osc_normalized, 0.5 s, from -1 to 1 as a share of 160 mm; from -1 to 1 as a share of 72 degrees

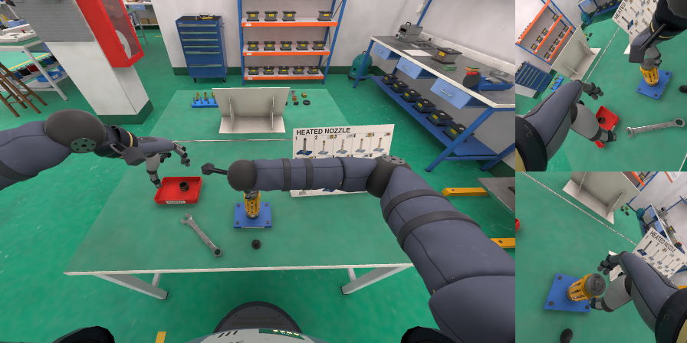R 497 20 187, 1 0 -100, 97 -25 1, 57, tips 15 11 125, 24 83 125, 6 83 125, -10 40 66, -21 40 59. L 466 239 309, 0 0 -100, -87 49 0, 80, tips 15 1 125, 24 -94 126, 6 -94 125, -10 -41 67, -21 -39 60. Base. Head 0 48. Camera 129 0 685, 67 0 -74, 0 -100 0

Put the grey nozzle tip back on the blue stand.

[-0.097, -0.014, 0.192, 0.000, -0.002, 0.179, -0.19, 0.000, 0.000, 0.000, 0.000, 0.000, 0.000, 0.000, 0.000, 0.000, 0.000, 0.000, 0.000, 0.000, 0.000, 0.000, 0.000, 0.000, 0.000, 0.000, 0.000, 0.000, -0.68, 0.000, 0.000, 0.000, 0.000, 0.000, 0.000, 0.000, 0.000, 0.000, 0.000, 0.000, 0.000, 0.000, 0.000, 0.000, 0.000, 0.000, 0.000, 0.000, 0.000]
